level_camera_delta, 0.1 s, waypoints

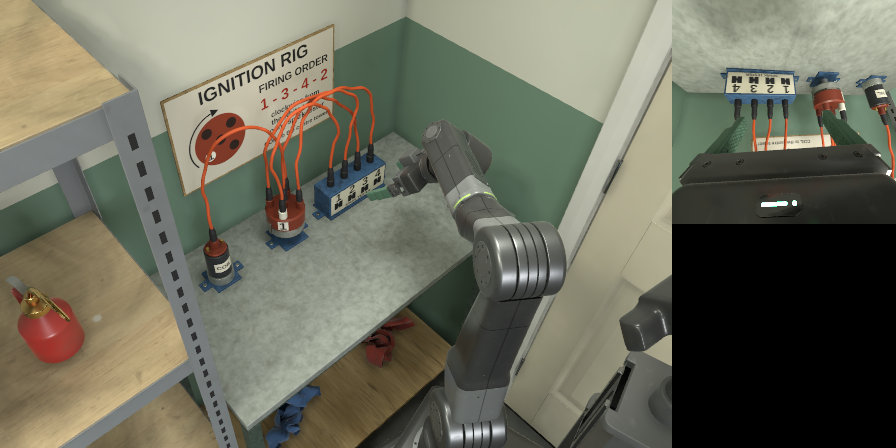R 125 912 949, -59 69 43, -59 0 -81, 110. Camera 1099, 1 74 67, 100 -1 0

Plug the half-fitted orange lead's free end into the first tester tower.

done
